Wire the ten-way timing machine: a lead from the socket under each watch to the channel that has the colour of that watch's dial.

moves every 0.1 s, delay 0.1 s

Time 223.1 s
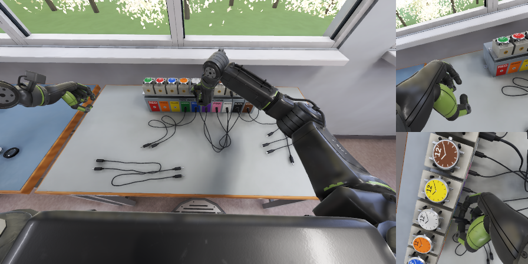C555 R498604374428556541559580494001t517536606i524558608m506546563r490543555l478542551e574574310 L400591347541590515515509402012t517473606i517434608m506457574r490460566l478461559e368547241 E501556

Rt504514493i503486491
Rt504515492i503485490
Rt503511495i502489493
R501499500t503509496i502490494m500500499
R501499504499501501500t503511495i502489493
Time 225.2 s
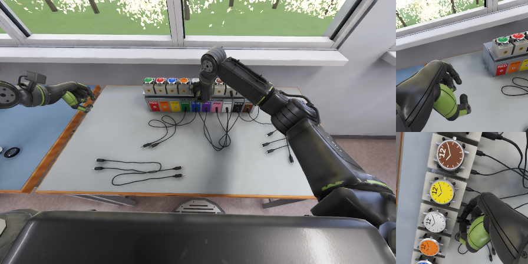C555 R497603377430558541558580486000t515537605i518557608m506546563r490543555l478542551e570572312 L400591347541590515515509402012t517473606i517434608m506457574r490460566l478461559e368548242 E501556

R502499509497503500500
R501499507496503500500
R501499506496503500500
R500499507496503500500
R500499507497503501500
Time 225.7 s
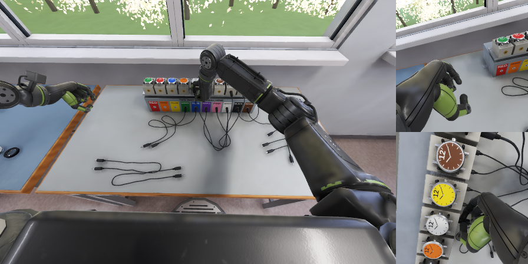C555 R497603378432561540557579479000t514537605i518557608m506546563r490543555l478542551e567571313 L400591347541590515515509402012t517473606i517434608m506457574r490460566l478461559e368548242 E501556

R500499508
hold
R501499508500500500500
hold
hold
R501499509
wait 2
R501501502500500500500t508522485i506477483
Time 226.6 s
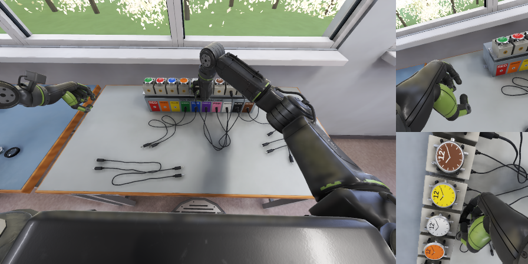C555 R497603379432561540557579476000t513537605i518558608m506546563r490543555l478542551e566570314 L400591347541590515516510402012t517473606i517434608m506457574r490460566l478461559e368548242 E501556

R501500500t504511494i503487493
R501499499t499500500i500499500
Rt500498499i500502500
R501498499t500496500i500504500
R502497497502499500500t502492500i499508499m500499503r500498502l501498502
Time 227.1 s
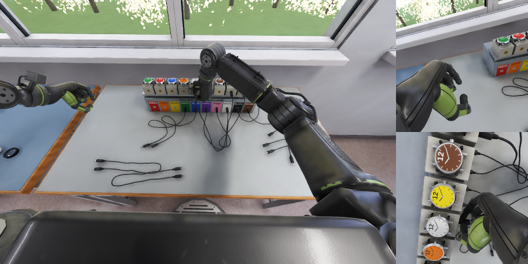C555 R497603377432561540557579476001t512536605i518558608m506546563r490543555l478542551e567571312 L400591347541590515516509402012t517473606i517434608m506457574r490460566l478461559e368547241 E501556

R504495493504497500500t504491502i499509500m500498507r500499503l500499503
R508492488506494500500t504495501i499505500m500498507r500498507l500499504
R512488484508492499500m500499507r500498506l500499503
R514484483508489498500m500500505r500499503l501498504
R514480484507486497500r500500502l501498503
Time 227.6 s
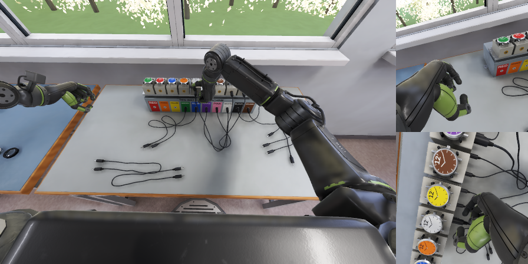C555 R500600373430559540559580487013t516527606i517567608m506543570r490541561l478541555e574572310 L400591347541590515515509402012t517473606i517434608m506457574r490460566l478461559e368547240 E501556

R515477489505484495500r500500502l501499504
R516476493503483494500m500500501l500500502
R517477495502482493500r500500502l500500502
R519478494502482493500r500500502
R522480494502482493500
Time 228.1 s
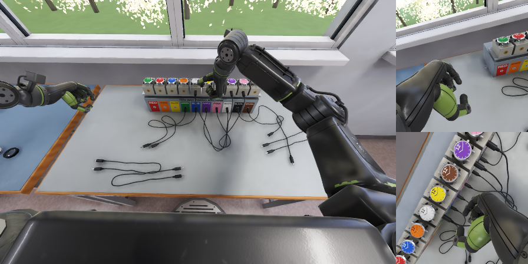C555 R508589367426563524566574512013t517527606i517567608m506543574r490540564l478539559e583567309 L400591347541590515515509402012t517473606i517434608m506457574r490460566l478461559e368547240 E501556

R524482492503482493500e515484497
R527484491504483493500e519486494
R528487491504483494500e520490492
R530489490504482494500
R531490490505482494500
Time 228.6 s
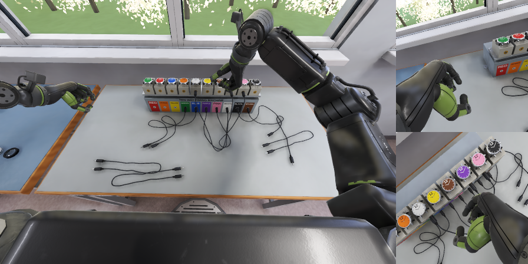C555 R521581363430571504567564538013t517527606i517567608m506543574r490540566l478539560e593560306 L400591347541590515515509402012t517473606i517434608m506457574r490460566l478461559e368547240 E501556

R532492489505482494500
R533495489505483495500
R534498488506483496500
R535500488506482496500
R536502488506482496500
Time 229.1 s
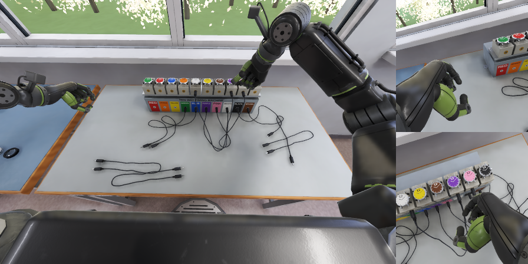C555 R538578357438578490556552564013t517527606i517567608m506543574r490540566l478539560e606558298 L400591347541590515515509402012t517473606i517434608m506457574r490460566l478461559e368547240 E501556

R536504488507483496500
R536507488507483497500
R536509489507482497500
R536512489507482498500
R535515490507482499500e521501468
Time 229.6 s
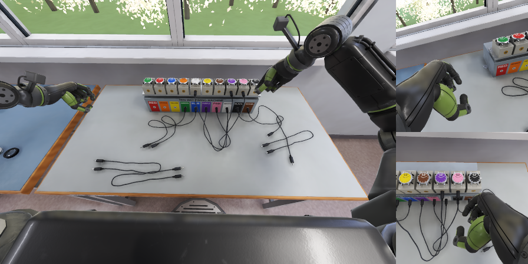C555 R557582351449584482535539585013t517527606i517567608m506543574r490540566l478539560e619561284 L400591347541590515515509402012t517473606i517434608m506457574r490460566l478461559e367547241 E501556

R535518490508483499500
R534520491508483499500
R532523491508482500500
R531526492508482500500
R530529494508483501500
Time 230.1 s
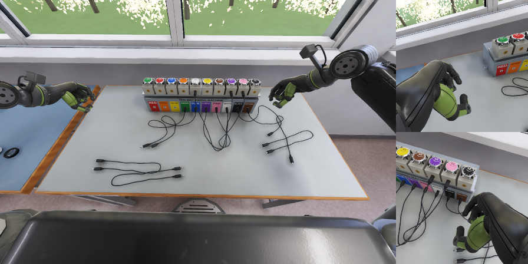C555 R575592346457588478505526596013t517527606i517567608m506543574r490540566l478539560e629562266 L400591347541590515515509402012t517473606i517434608m506457574r490460566l478461559e367547241 E501556

R528531495508483501500
R526535496508482502500
R524537497508482502500
R521541499508483502500
R518542500507484502500
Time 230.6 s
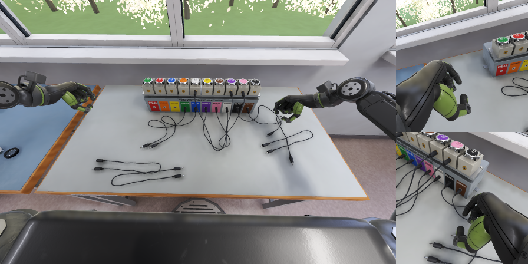C555 R590610344462590478473512596013t517527606i517567608m506543574r490540566l478539560e631565258 L400591347541590515515509402012t517473606i517434608m506457574r490460566l478461559e367547241 E501556

R513541500506486502500
R510536500505489502500
R505527499503493501500
R502517499
R501507499
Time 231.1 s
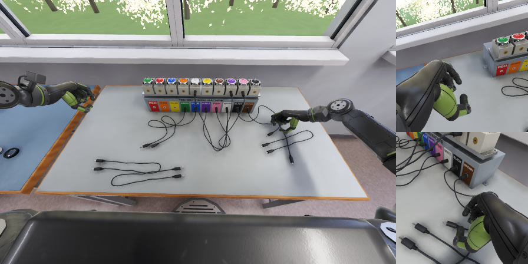C555 R597630344463590478453502588013t517527606i517567608m506543574r490540566l478539560e627575261 L400591347541590515515509402012t517473606i517434608m506457574r490460566l478461559e367547241 E501556

hold
R500499499500500500500
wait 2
R499499499
R498500499
R497501498500499500500
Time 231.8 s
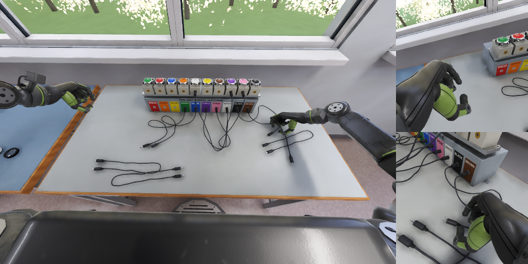C555 R597633344464591478452502588013t517527606i517567608m506543574r490540566l478539560e627576262 L400591347541590515515509402012t517473606i517434608m506457574r490460566l478461559e367547241 E501556

R496502497
R496502497e501498500
R496502497e501498500
R496502497501499500500e501498500
R496503497e500501499
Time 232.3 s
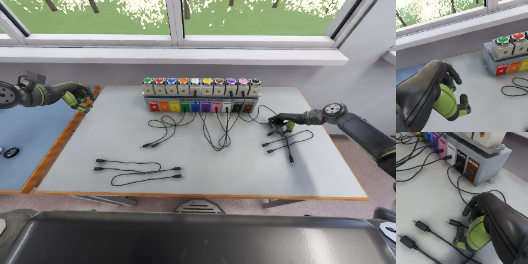C555 R595634344464591478451502587013t517527606i517567608m506543574r490540566l478539560e627575261 L400591347541590515515509402012t517473606i517434608m506457574r490460566l478461559e367547241 E501556

R497502497500499500500
R496502497
R496503497
R497503497
R499503498
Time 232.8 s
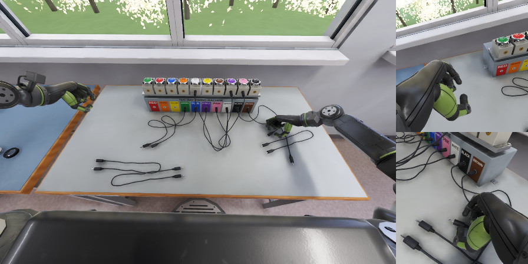C555 R593636342464591477450502586013t517527606i517567608m506543574r490540566l478539560e627576261 L400591347541590515515509402012t517473606i517434608m506457574r490460566l478461559e367547241 E501556

R500504499
R500505499
R500505499
R500505499
R500505499
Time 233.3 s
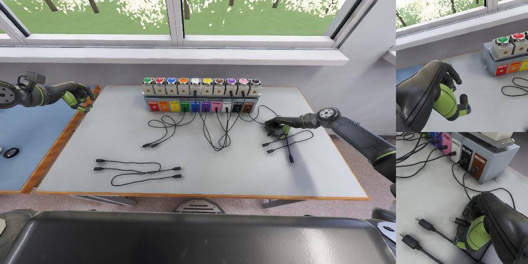C555 R592638342464591477450502587013t517527606i517567608m506543574r490540566l478539560e627577261 L400591347541590515515509402012t517473606i517434608m506457574r490460566l478461559e367547241 E501556

R500504499
R500504500
R500499499
Rt501500501
hold
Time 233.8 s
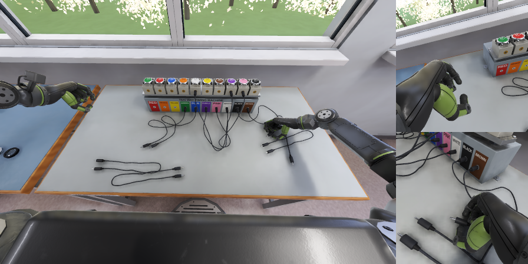C555 R592640343464591478450502587013t517527606i517566607m506543574r490540566l478539560e626578262 L400591347541590515516509402012t517473606i517434608m506457574r490460566l478461559e367547241 E501556

hold
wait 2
R501501499t500505500i501495501
R501502499i501495500
R500503499
Ri500495500
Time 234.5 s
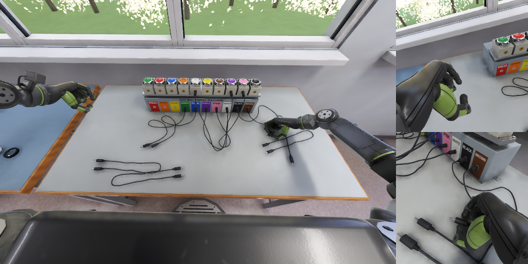C555 R592640343464591478450501587007t518531607i518563608m506543574r490540566l478539560e626578261 L400591347541590515515509402012t517473606i517434608m506457574r490460566l478461559e367547241 E501556

Rt499502500
Ri500496501
Rt499503500i500496501
Ri500496501
Rt500502499i500498499
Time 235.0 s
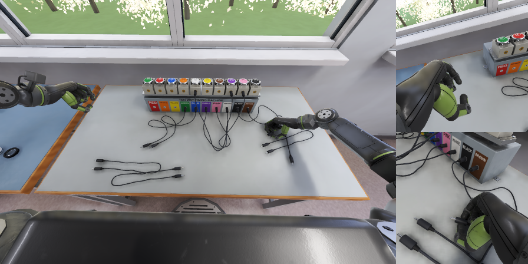C555 R592640343464591478450501587003t518533607i518558608m506543574r490540566l478539560e626578262 L400591347541590515515509402012t517473606i517434608m506457574r490460566l478461559e367547241 E501556

Rt501508495i502492495m500500497r500500498l501501498
Rt502515491i503487491r500500497
R501502498t502515491i503486491m500500497l501501497
Rt502516492i503486492m500500497r500500497
Rt501515492m500500497r500500497l500500498
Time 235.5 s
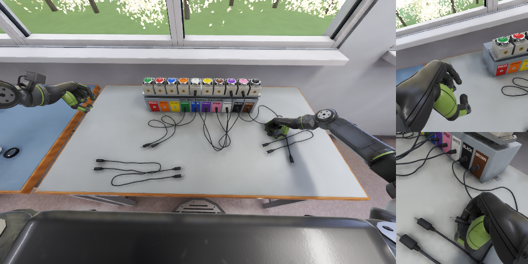C555 R592640343464591478450501587000t518535605i519557606m506543571r490540563l479540557e626578262 L400591347541590515515509402012t517473606i517434608m506457574r490460566l478461559e367547241 E501556

Rm500500497l500500498
Rm500500497r500500497l500500498
R501500498
R501494498m500500497r500501497l500501498
R500486499
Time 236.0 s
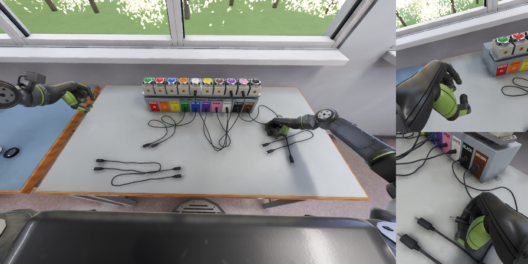C555 R592640342464591478450502587000t518535605i519557607m506543567r490540559l479540554e626578261 L400591347541590515515509402012t517473606i517434608m506457574r490460566l478461559e367547241 E501556

R500477500500502500500t501511494i502489494m500500497r500501498l500501498
R499472499499505499500t500506497i501493497r500501498l500501498
R500471499498510499500i501494497m500501498
R499473499497513499500t501506497r499501499
R499478499496516499500m500501499r499501499
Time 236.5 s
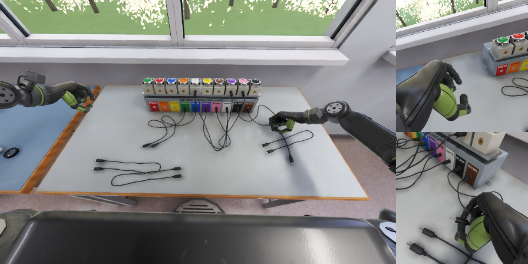C555 R592628342463591479459504591001t517535606i519557607m506544563r490542556l478542551e629572258 L400591347541590515515509402012t517473606i517434608m506457574r490460566l478461559e367547241 E501556

R499482500496518498500
R499484501496519498500
R498485501495519499500
R497485501495519500500
R497486501495520500500
